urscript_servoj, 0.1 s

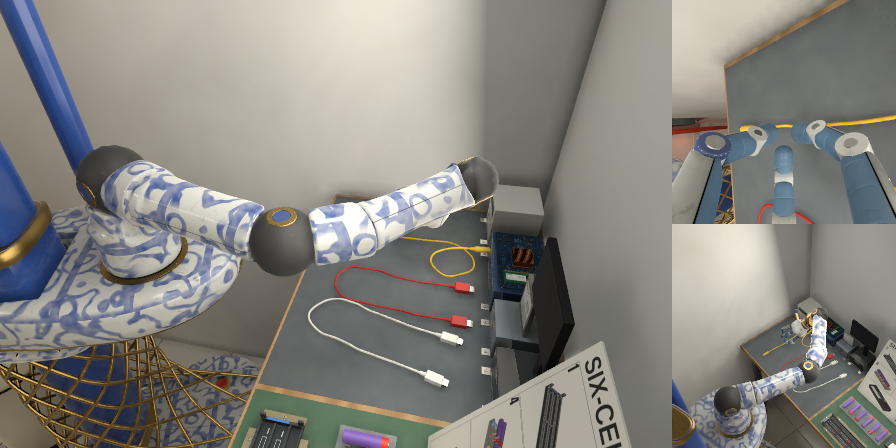R joints 39 92 91 67 131 -89 -89, 573 85 65, -30 61 -73, 33 -66 -68, 15, tips 0 -15 147, 14 8 147, -13 7 147. Torso joints 499. Base. Camera 392 -667 651, 4 79 -62, 100 -8 -4
servoj([0.6839, 1.6020, 1.5903, 1.1623, 2.2799, -1.5573, -1.5558])
rq_move(228)
set_thumb([0.000, -0.015, 0.147])
set_index([0.014, 0.008, 0.147])
set_middle([-0.013, 0.007, 0.147])
set_torso([0.499])
set_base([0.000, 0.000, 0.0000])

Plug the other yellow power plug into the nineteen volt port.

servoj([0.6116, 1.6005, 1.5861, 1.0939, 2.2786, -1.6629, -1.6785])
rq_move(227)
set_thumb([0.000, -0.016, 0.147])
set_middle([-0.014, 0.008, 0.147])
set_base([0.000, 0.000, -0.0001])
